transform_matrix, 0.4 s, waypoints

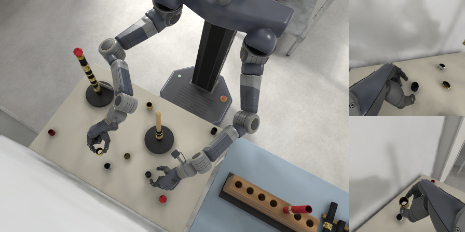R 731 -153 164, 56 30 -77, 47 -88 0, 13, tips 15 26 124, 15 66 125, 7 43 66, -10 40 59, -21 41 54. L 694 84 49, 0 -64 -77, -100 0 0, 27, tips 15 -18 124, 15 -75 125, 6 -43 74, -10 -40 66, -22 -39 60. Base. Camera 819 193 1202, -33 -14 -93, -49 87 4
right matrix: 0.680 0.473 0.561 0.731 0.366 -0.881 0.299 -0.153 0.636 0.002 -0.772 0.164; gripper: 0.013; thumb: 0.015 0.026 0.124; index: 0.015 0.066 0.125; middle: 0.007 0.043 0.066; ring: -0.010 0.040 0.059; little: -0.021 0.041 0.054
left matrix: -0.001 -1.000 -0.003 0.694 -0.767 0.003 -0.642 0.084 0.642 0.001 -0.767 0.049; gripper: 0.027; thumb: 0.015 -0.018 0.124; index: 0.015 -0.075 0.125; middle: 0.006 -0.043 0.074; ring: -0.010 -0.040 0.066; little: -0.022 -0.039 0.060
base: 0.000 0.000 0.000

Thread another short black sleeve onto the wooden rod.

right matrix: 0.584 0.653 0.482 0.665 0.498 -0.757 0.422 -0.122 0.641 -0.006 -0.768 0.235; gripper: 0.000; thumb: 0.016 0.037 0.122; index: 0.016 0.056 0.123; middle: 0.007 0.044 0.063; ring: -0.010 0.041 0.057; little: -0.022 0.042 0.051
left matrix: -0.001 -1.000 -0.002 0.694 -0.767 0.002 -0.642 0.083 0.642 0.001 -0.767 0.050; index: 0.015 -0.074 0.125; middle: 0.006 -0.044 0.074; little: -0.021 -0.039 0.060
